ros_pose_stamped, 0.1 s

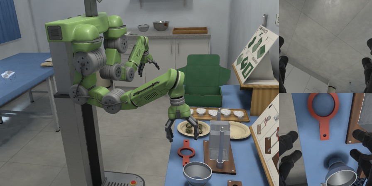R 501 -288 119, 16 -6 -99, 99 4 16, 86, tips 19 -51 146, 18 51 146, -18 51 146, -18 -51 146. L 192 612 134, 9 33 -94, -84 -49 -25, 126, tips 18 74 147, 18 -74 147, -18 -74 147, -18 74 147. Base. Camera 551 -1264 706, -21 91 -37, 98 21 -5
right_pose: {position: {x: 0.5009, y: -0.2877, z: 0.1191}, orientation: {x: 0.692, y: 0.717, z: 0.033, w: 0.079}}
right_gripper: {position: 0.0858}
right_thumb: {thumb_x: 0.0185, thumb_y: -0.0509, thumb_z: 0.1464}
right_index: {index_x: 0.0184, index_y: 0.0509, index_z: 0.1465}
right_middle: {middle_x: -0.0184, middle_y: 0.0508, middle_z: 0.1464}
right_ring: {ring_x: -0.0184, ring_y: -0.0508, ring_z: 0.1464}
left_pose: {position: {x: 0.1919, y: 0.6125, z: 0.1340}, orientation: {x: -0.861, y: 0.478, z: 0.040, w: 0.169}}
left_gripper: {position: 0.1261}
left_thumb: {thumb_x: 0.0184, thumb_y: 0.0740, thumb_z: 0.1466}
left_index: {index_x: 0.0184, index_y: -0.0741, index_z: 0.1465}
left_middle: {middle_x: -0.0184, middle_y: -0.0741, middle_z: 0.1465}
left_ring: {ring_x: -0.0184, ring_y: 0.0741, ring_z: 0.1465}
base: {forward: 0.0000, left: 0.0000, turn_left: 0.000}

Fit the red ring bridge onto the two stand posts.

right_pose: {position: {x: 0.5098, y: -0.2536, z: 0.0892}, orientation: {x: 0.694, y: 0.719, z: 0.010, w: 0.026}}
right_gripper: {position: 0.0862}
right_thumb: {thumb_x: 0.0185, thumb_y: -0.0507, thumb_z: 0.1465}
right_index: {index_x: 0.0184, index_y: 0.0515, index_z: 0.1463}
right_middle: {middle_x: -0.0184, middle_y: 0.0511, middle_z: 0.1462}
right_ring: {ring_x: -0.0184, ring_y: -0.0510, ring_z: 0.1463}
left_pose: {position: {x: 0.1919, y: 0.6127, z: 0.1337}, orientation: {x: -0.861, y: 0.478, z: 0.040, w: 0.170}}
base: {forward: -0.0002, left: 0.0001, turn_left: 0.000}
